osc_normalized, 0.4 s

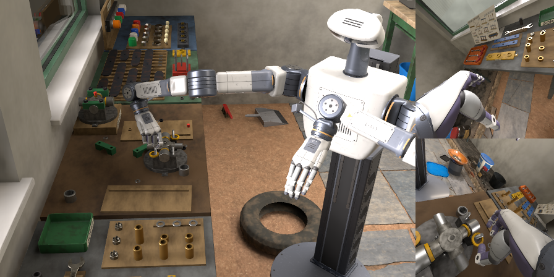R 423 -592 114, -3 0 -100, 28 96 -1, 27, tips 16 17 107, 16 76 107, 6 43 74, -10 40 66, -21 39 60. L 476 73 302, 0 0 -100, -100 0 0, 96, tips 15 12 123, 21 -106 124, 4 -106 125, -13 -107 122, -28 -104 102. Base. Camera 1435 559 1085, -64 -56 -52, -66 75 1

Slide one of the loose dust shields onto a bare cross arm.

[0.000, 0.000, 0.000, 0.000, 0.000, 0.000, -0.26, 0.006, -0.145, 0.105, -0.006, 0.170, 0.104, 0.000, 0.000, 0.000, 0.000, 0.000, 0.000, 0.000, 0.000, 0.000, 0.000, 0.000, 0.000, 0.000, 0.000, 0.000, -1.00, 0.000, 0.000, 0.000, 0.000, 0.000, 0.000, 0.000, 0.000, 0.000, 0.000, 0.000, 0.000, 0.000, 0.000, 0.000, 0.000, 0.000, 0.000]
